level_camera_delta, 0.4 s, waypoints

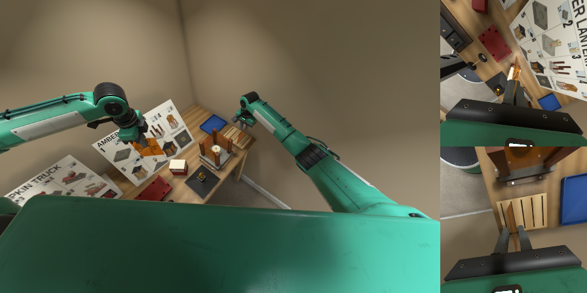R 140 673 558, 0 100 0, -78 0 63, 22. L -296 475 325, 0 100 0, -11 0 99, 2. Base. Camera 802, 0 84 54, 100 0 0

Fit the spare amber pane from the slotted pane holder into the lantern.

R500524500500501499500 L499500500500500500498 B500500500
